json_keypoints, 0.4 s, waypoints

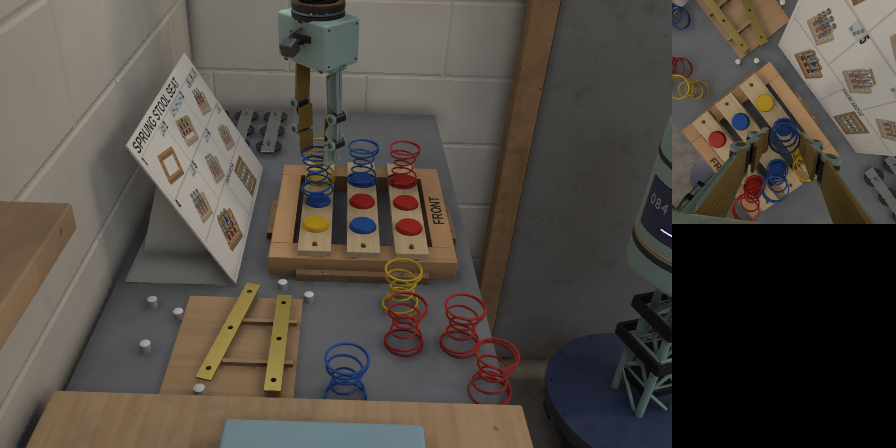R 849 -138 1022, -1 1 -100, 47 -88 -1, 60. Base. Camera 1137 931 1575, -24 -80 -55, -96 28 2
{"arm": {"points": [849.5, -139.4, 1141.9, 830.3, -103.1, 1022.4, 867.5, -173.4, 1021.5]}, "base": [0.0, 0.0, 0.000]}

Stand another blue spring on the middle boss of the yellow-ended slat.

{"arm": {"points": [848.5, -138.1, 1132.7, 830.9, -104.5, 1012.8, 866.2, -171.2, 1012.7]}, "base": [0.1, 0.0, 0.000]}
